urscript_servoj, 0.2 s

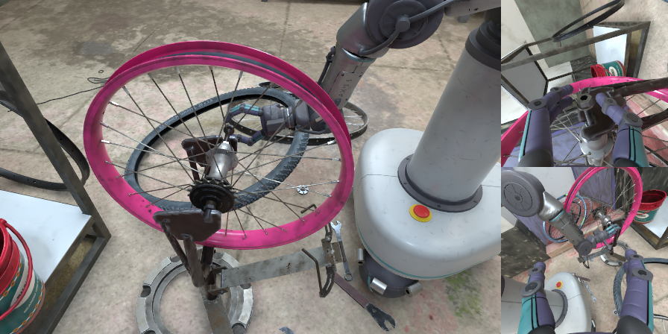R joints 132 54 25 125 23 -21 -16, 301 -89 674, 18 87 -47, 93 -31 -22, 83, tips 0 -50 96, 8 49 97, -8 49 97. L joints 74 -10 7 62 20 70 -34, 471 120 471, 97 16 -19, -24 31 -92, 25, tips 0 18 96, 8 -18 97, -8 -18 97. Torso joints 20. Camera 360 595 877, 11 -68 -73, -99 -15 -1
servoj([2.3035, 0.9344, 0.4329, 2.1777, 0.3946, -0.3672, -0.2729]) # right
rq_move(0) # right
set_thumb([0.000, -0.050, 0.096]) # right
set_index([0.008, 0.049, 0.097]) # right
set_middle([-0.008, 0.049, 0.097]) # right
servoj([1.2954, -0.1826, 0.1228, 1.0843, 0.3497, 1.2282, -0.5848]) # left
rq_move(180) # left
set_thumb([0.000, 0.018, 0.096]) # left
set_index([0.008, -0.018, 0.097]) # left
set_middle([-0.008, -0.018, 0.097]) # left
set_torso([0.020])

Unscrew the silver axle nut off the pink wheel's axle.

servoj([1.4852, -0.1541, 0.1779, 1.2617, 0.4576, 0.9701, -0.6979]) # left
rq_move(179) # left
set_thumb([0.000, 0.019, 0.096]) # left
set_index([0.008, -0.017, 0.097]) # left
set_middle([-0.008, -0.017, 0.097]) # left
